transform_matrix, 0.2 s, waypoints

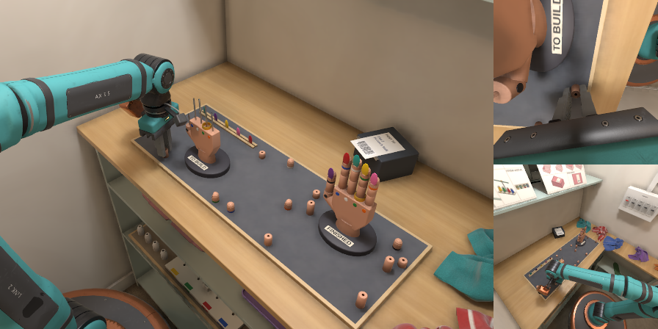R 416 260 888, 0 0 -100, -81 -59 1, 17. Camera 224 -632 1604, 33 68 -66, 90 -44 0
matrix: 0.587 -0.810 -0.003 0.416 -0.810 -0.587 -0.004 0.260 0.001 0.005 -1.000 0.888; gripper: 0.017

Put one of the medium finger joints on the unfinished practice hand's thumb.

matrix: 0.587 -0.810 -0.003 0.416 -0.810 -0.587 -0.004 0.260 0.001 0.004 -1.000 0.895; gripper: 0.000
